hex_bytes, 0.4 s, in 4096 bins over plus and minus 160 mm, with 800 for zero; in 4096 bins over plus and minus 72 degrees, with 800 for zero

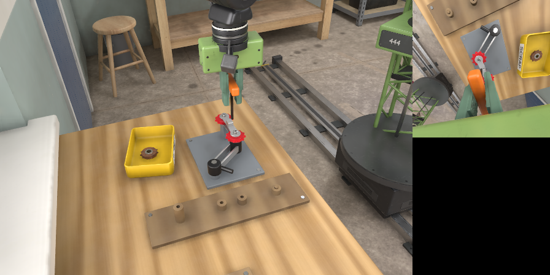R 27 391 622, 0 100 0, -98 0 -18, 14. Camera 517, -4 60 80, 100 7 0

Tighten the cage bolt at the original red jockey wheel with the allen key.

8877F78088047FF40FFFF
